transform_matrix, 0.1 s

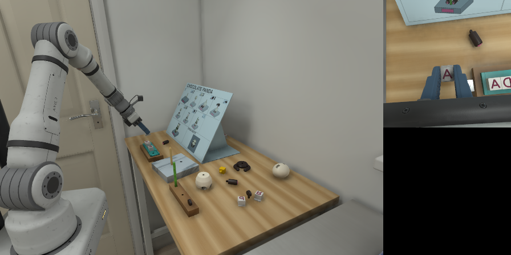R 301 534 64, 54 15 -83, 28 -96 0, 19. Camera 408 -517 430, 11 94 -33, 99 -13 -5
matrix: 0.794 0.281 0.540 0.301 0.234 -0.960 0.155 0.534 0.561 0.004 -0.827 0.064; gripper: 0.019

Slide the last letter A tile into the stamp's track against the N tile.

matrix: 0.776 0.289 0.561 0.307 0.244 -0.957 0.156 0.478 0.582 0.015 -0.813 0.094; gripper: 0.000
